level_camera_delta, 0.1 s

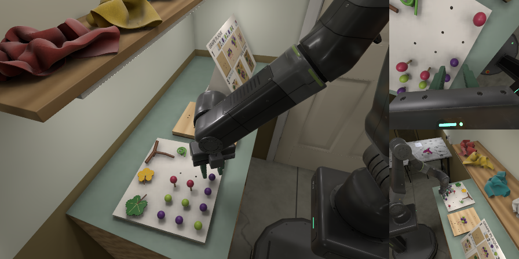R 19 513 356, -1 100 0, 98 1 22, 36. Base. Camera 583, -4 69 72, 100 6 0

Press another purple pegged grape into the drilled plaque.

R500501502 B500500500
